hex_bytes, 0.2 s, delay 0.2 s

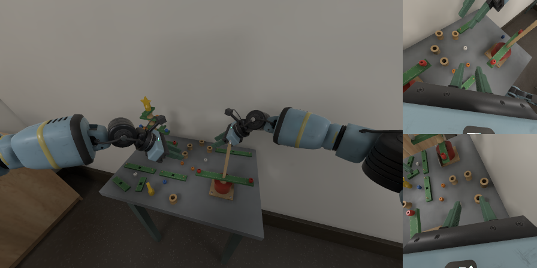R 66 406 457, -66 71 25, 37 1 93, 43. L -87 378 357, 65 71 27, 38 0 -92, 26. Base. Head 0 38. Camera 1300, 0 62 79, 100 0 0

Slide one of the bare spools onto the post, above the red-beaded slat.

79382F8DD8008008009CF800800800800800800C2E800800800800800
